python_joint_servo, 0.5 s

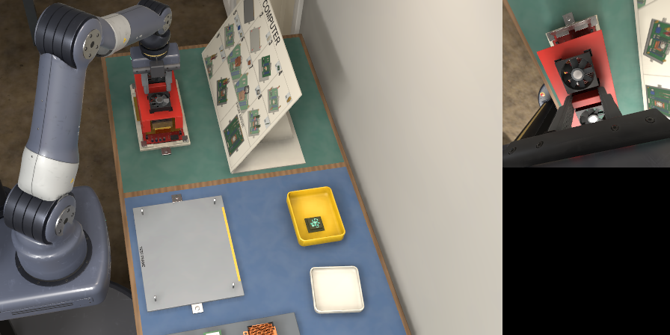R joints -53 35 82 0 63 -36, 340 376 951, 0 -1 -100, 100 0 0, 43. Torso joints 484. Base. Camera 236 -845 2269, 17 57 -80, 98 -21 6
arm.servo_j([-0.931, 0.609, 1.435, -0.003, 1.103, -0.634])
arm.gripper.move(0.043)
torso.move(0.484)
base.move(0.000, 0.000, 0.000)

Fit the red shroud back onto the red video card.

arm.servo_j([-0.952, 0.668, 1.376, 0.000, 1.099, -0.615])
arm.gripper.move(0.030)
